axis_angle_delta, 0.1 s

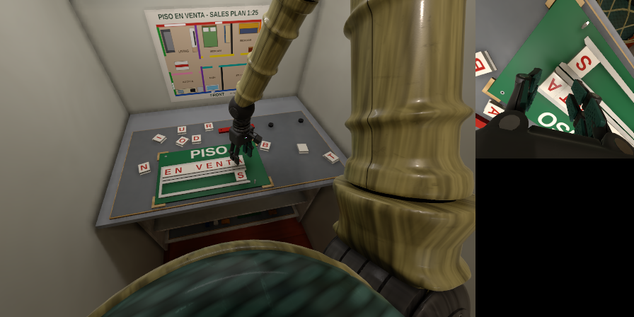R 598 -271 79, 0 -1 -100, -24 97 0, 57. Head -25 48. Camera 122 -34 649, 61 -28 -74, -42 -91 0

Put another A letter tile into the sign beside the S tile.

position: 5.0 -2.7 0.0; rotation: 0.00 0.00 1.00 21.0
